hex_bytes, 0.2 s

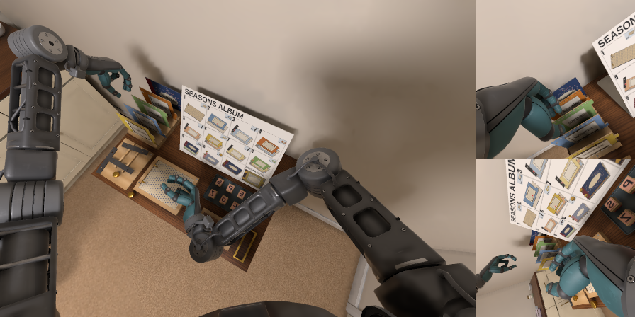R -216 556 133, -84 -23 49, 23 67 71, 22, tips 15 29 125, 24 65 125, 6 65 125, -10 40 66. L -399 499 446, -7 99 -12, -47 -13 -87, 22, tips 15 -28 125, 23 -65 125, 6 -65 125, -10 -40 66. Base. Head -8 69. Camera 743, 0 93 36, 100 0 0

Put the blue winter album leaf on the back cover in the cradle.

7668927CE800800800C608008008008008008008008008008008008008027E38D8800800800C57800800800800800800800800800800800800800800800800800
